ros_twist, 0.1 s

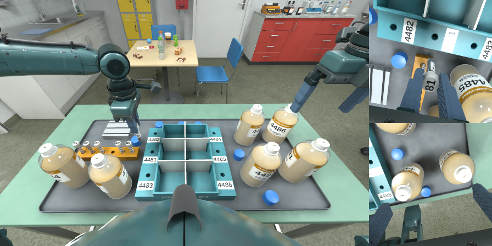R 382 -329 315, 0 0 -100, -1 -100 0, 110. L 435 159 193, 0 1 -100, -100 -1 0, 20. Base. Head 0 45. Camera 111 0 531, 71 0 -71, 0 -100 0

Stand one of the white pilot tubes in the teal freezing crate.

right_twist: {linear: {x: 0.000, y: 0.000, z: 0.000}, angular: {x: 0.00, y: 0.00, z: 0.00}}
right_gripper: {position: 0.110}
left_twist: {linear: {x: -0.005, y: -0.086, z: -0.131}, angular: {x: 0.00, y: 0.00, z: 0.00}}
left_gripper: {position: 0.015}
cmd_vel: {linear: {x: 0.000, y: 0.000}, angular: {z: 0.00}}
head: {pan: 0.00, tilt: 0.00}
